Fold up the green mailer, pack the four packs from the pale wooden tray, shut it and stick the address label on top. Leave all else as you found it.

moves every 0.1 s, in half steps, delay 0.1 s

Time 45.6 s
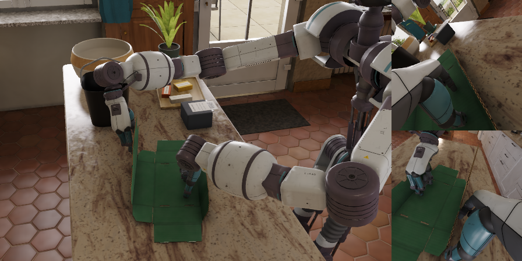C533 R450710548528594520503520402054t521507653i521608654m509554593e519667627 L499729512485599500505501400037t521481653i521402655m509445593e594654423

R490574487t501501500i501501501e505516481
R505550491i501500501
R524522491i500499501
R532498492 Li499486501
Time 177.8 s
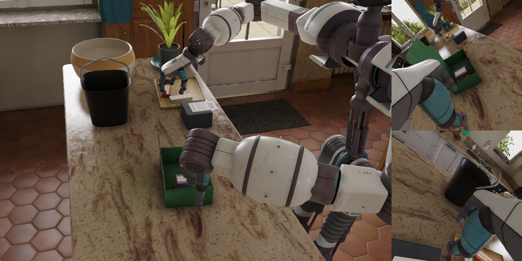C533 R481701636500600509400500496032t521522653i522594654m509554593e576634724 L506691463500600500523500403038t521482653i522402655m509445593e615639408

R478500617500504500500
R478502614501506502500
R478504614501506502500
R480514613
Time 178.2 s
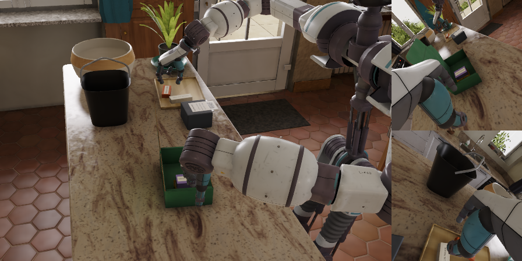C533 R476701661500600510400500499032t521522653i522594654m509554593e589628730 L506691463500600500523500403038t521482653i522402655m509445593e615639408

R480530607500504500500
R482550596
R486560570
R492554545
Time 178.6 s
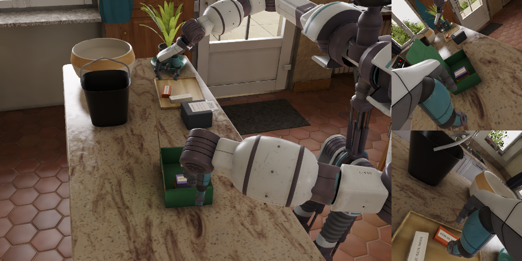C533 R472709682501600509400501501032t521522653i522594654m509554593e595624732 L506691463500600500523500403038t521482653i522402655m509445593e615639408

R495532519
R499512506
hold
hold
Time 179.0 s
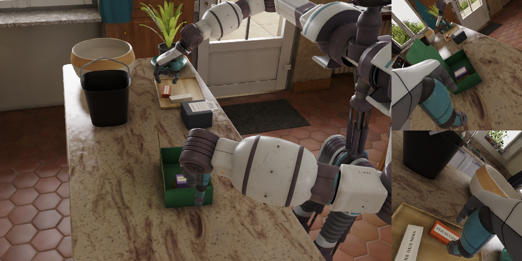C533 R471714686500600509400500501032t521522653i522594654m509554593e595625732 L506691463500600500523500403038t521482653i522402655m509445593e615639408

R503520498503504500500
R505540496503506500500
R503548495503504500500
R500538497
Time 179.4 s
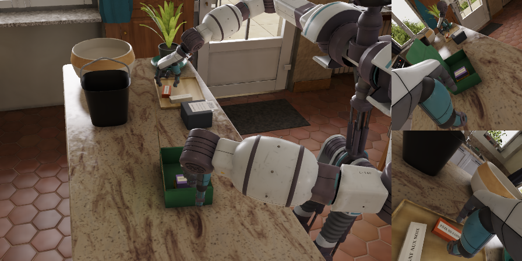C533 R472720686501599511400500504032t521522653i522594654m509554593e594626732 L506691463500600500523500403038t521482653i522402655m509445593e615639408

R504528499
R510520500
R510514500
R510514500
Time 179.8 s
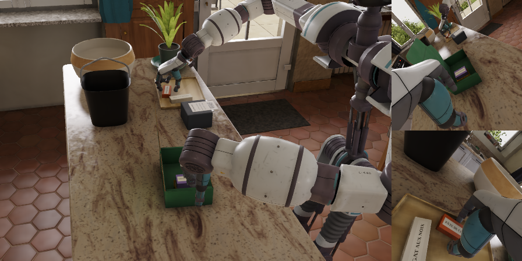C533 R473725685500599511400500504032t521522653i522594654m509554593e593627731 L506691463500600500523500403038t521482653i522402655m509445593e615639408

R506510501
hold
hold
Rt500502500i500499500
R500500500t500506500i500495500
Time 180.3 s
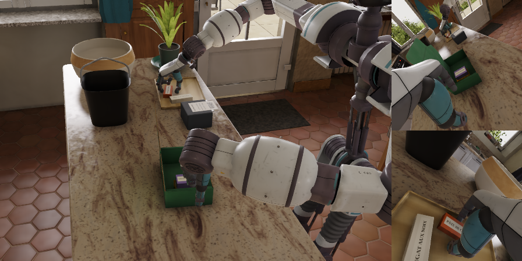C533 R474727685500599511400500504031t521522653i522594654m509554593e593627731 L506691463500600500523500403038t521482653i522402655m509445593e615639408

Ri501492500
Rt500505500i500501500
Rt500504500
Rt500504500
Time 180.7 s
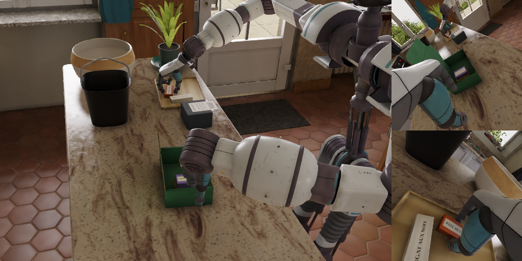C533 R474727685500599511400500504024t522528654i522591655m509554593e593627731 L506691463500600500523500403038t521482653i522402655m509445593e615639408

Rt500500499i500499500
Rt500503499i500494500m500500499
Rt500506498i501491499m500500496
Rt500508499i501491499
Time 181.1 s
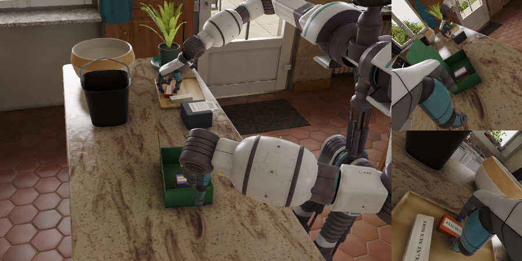C533 R474727685500599511400500504021t522531653i522590655m509554592e593627731 L506691463500600500523500403038t521482653i522402655m509445593e615639408

Ri501493499m500500496
Rt501507499i501493499m500500496
Rt501508499i501492499m500500496
Rm500500496
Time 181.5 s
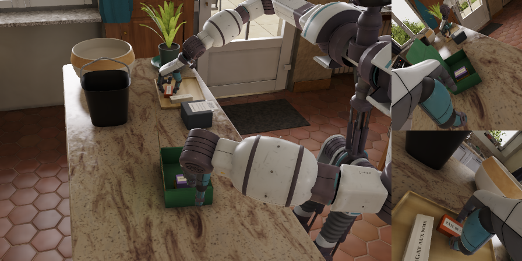C533 R474727685500599511400500504018t522533653i522588654m509554587e593627731 L506691463500600500523500403038t521482653i522402655m509445593e615639408

Rm500500496
Rm500500496
hold
R500496500i501491498m500501497
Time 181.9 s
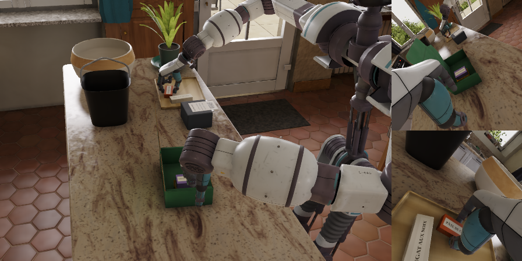C533 R474727685500599511400500504018t522533653i522588655m509554581e593627731 L506691463500600500523500403038t521482653i522402655m509445593e615639408

R500476500
R500448497
R501420492
R504408482500498500500e519492505
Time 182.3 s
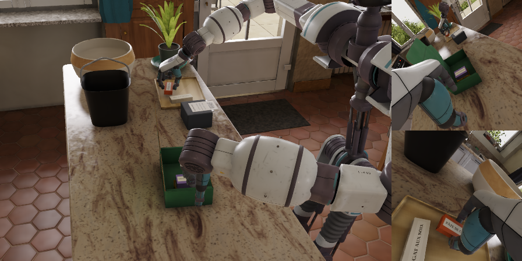C533 R474720685500599511400500504019t522532653i522588654m509555579e594625732 L506691463500600500523500403038t521482653i522402655m509445593e615639408

R506410459500490500500
R509424431500480500500
R513450416500470500500
R513482410499464498500
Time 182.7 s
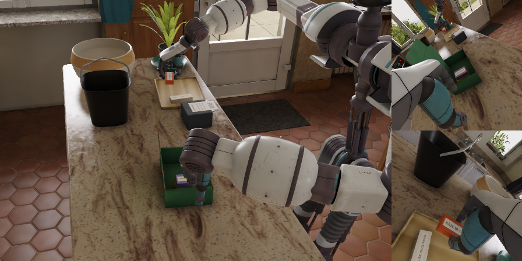C533 R476703675498599512400499494019t522532653i522587654m509555579e598624733 L506691463500600500523500403038t521482653i522402655m509445593e615639408

R513496410499460498500
R513498410499460498500
R515500412499460498500
R515500409499460498500
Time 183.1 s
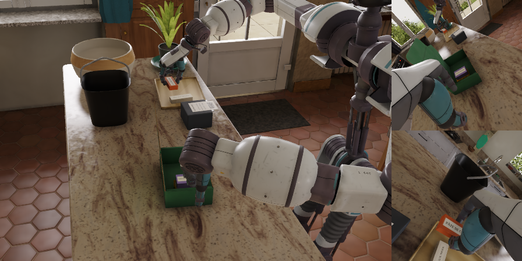C533 R479702656496599511406500467019t522532653i522587654m509555579e594625731 L506691463500600500523500403038t521482653i522402655m509445593e615639408

R515500409499462498500
R513500410499462498500
R515502412499462498500
R515500412498460501500
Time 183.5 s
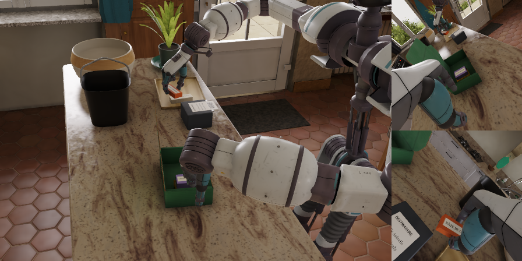C533 R481702638494599510419501442019t522532653i522587654m509555579e587629729 L506691463500600500523500403038t521482653i522402655m509445593e615639408

R515500412498460501500
R515500412499462498500
R513500410499462498500e445520469
R513498410499462498500e446520467
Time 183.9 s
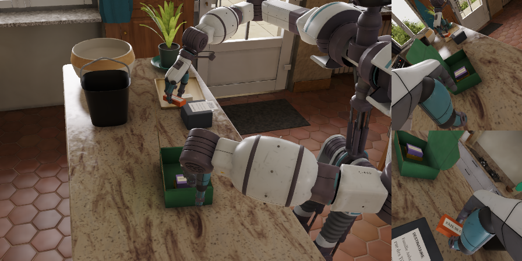C533 R485702617491599507441501419019t522532653i522587654m509555579e575635723 L506691463500600500523500403038t521482653i522402655m509445593e615639408

R513498410499460498500e444522465
R516500411499460498500
R515502412499462498500t501509498i501493499m500501499
R513496410500462500500
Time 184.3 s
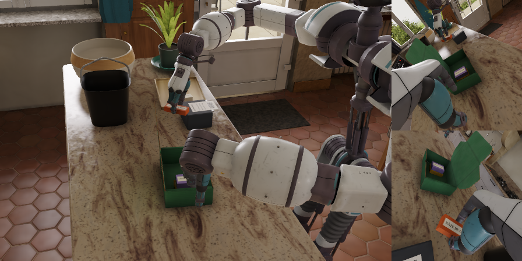C533 R488702600490599505463501407019t522532653i522588654m509555579e566639717 L506692463501600500523500403038t521482653i522402655m509445593e615639408

R514498405500462500500
R516502398499464498500
R514502392499466498500e430526428
R513500388500470500500e430524421
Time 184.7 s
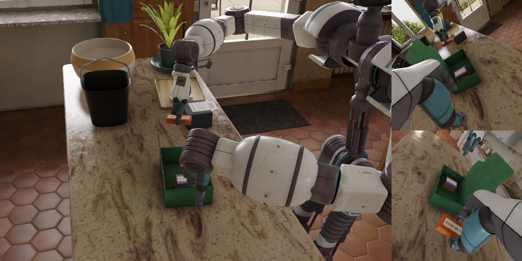C533 R490702580490599502489501401019t522533653i522588654m509556578e552645706 L506691463500600500523500403038t521482653i522402655m509445593e615639408

R512502386500476500500e431524417
R515506386500482500500e436526416
R512502389500484500500e439522413
R512502389498486501500e445518411
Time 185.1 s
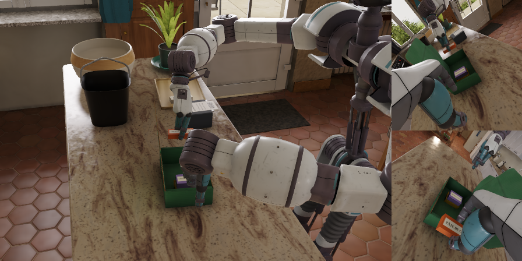C533 R493703556489599501505501400019t522533653i522588654m509556578e538651689 L506692463501600500523500403038t521482653i522402655m509445593e615639408

R511520397498488501500e456522415
R511540410498490501500
R506562439
R504580466500498500500
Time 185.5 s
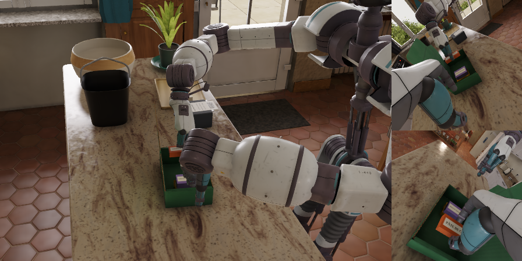C533 R495710534489599500514501401019t522533653i522588654m509556578e527657668 L506691462500600500523500403038t521482653i522402655m509445593e615639408

R502584486
R501574492
R500558497498500501500e506522498
R500542500t500506498i501494499e504512499
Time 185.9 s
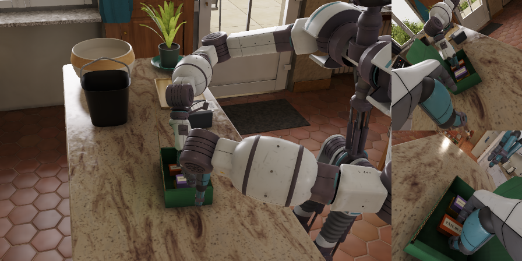C533 R495724532490599500514501401019t522533653i522588654m509556578e528664665 L506691463500600500523500403038t521482653i522402655m509445593e615639408

R501522502t500502500i500498500
Rt500499500i500501500
hold
Ri500502500
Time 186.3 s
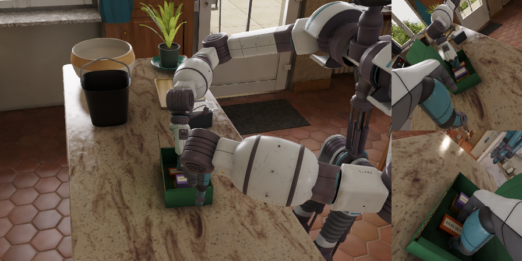C533 R495728532489599499514500401021t522531653i522588654m509556578e529665665 L507691463500600500523500403038t521482653i522402655m509445593e615639408

Rt501499500
Rt500497500i499505500
Rt500491500i499509500m500499504
Rt500488500i499511501m500498509
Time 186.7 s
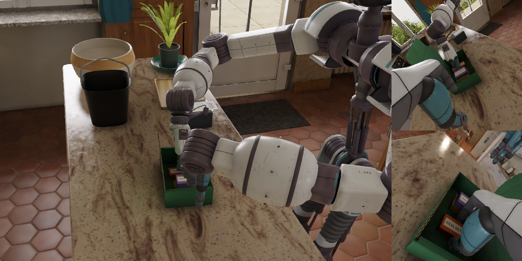C533 R495728532489599499514500401022t522530653i522589654m509556579e529665665 L506691463500600500523500403038t521482653i522402655m509445593e615639408

Rt500488500i499511501m500498509
Rt500491500i499511501m500499509
Rt500499500i499511501
Rt500503500i499511501m500501504
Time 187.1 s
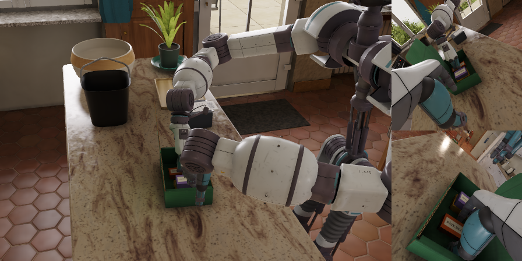C533 R495728533489599498515500401036t521518653i521595654m509554591e529665666 L506691463500600500523500403038t521482653i522402655m509445593e615639408

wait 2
Rm500500501
Ri500507500
R499502498t500498500i500509500
R500480497
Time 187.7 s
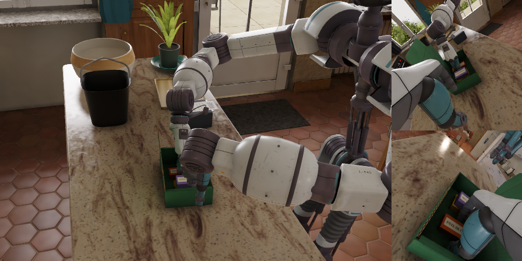C533 R495728532489599498515500401035t521521653i521599655m509555593e529665666 L506691463500600500523500403038t521482653i522402655m509445593e615639408

R500450497
R499412498
R499400506i500497500
R498412530i500493500e498454527
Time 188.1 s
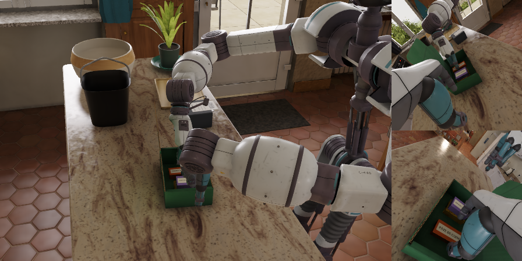C533 R495715532489599499515501401041t521520653i521607655m509555593e527661666 L506691462500600500523500403038t521482653i522402655m509445593e615639408

R496436559502498499500i500491500
R491464589
R489482606499498498500
R489492616499498498500
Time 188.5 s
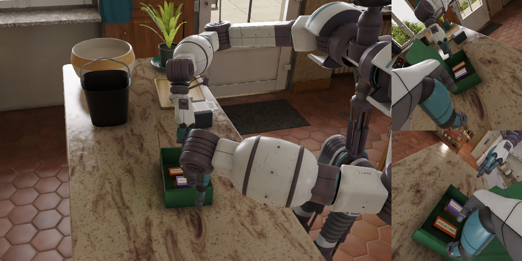C533 R494703545489599499515501401037t521519653i521598655m509555593e530654675 L506691463500600501523500403038t521482653i522402655m509445593e615639408

R491494614i500499500e552478582
R491494611502496499500e552474576
R493494610502496499500e553476570
R493498610502496499500e556480568
